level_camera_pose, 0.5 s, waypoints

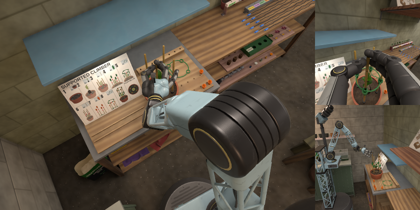R -32 771 556, 1 21 98, 100 -1 -1, 4, tips 0 -14 175, 30 0 173, 0 13 179, -30 95 176. Base. Camera 2051, -3 90 43, 100 3 0
R492693389501521598600499499004t500500500i500500500m500500500r500500500 B500500500

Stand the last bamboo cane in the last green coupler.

R492697389501521598600499499000t500511496m500482492
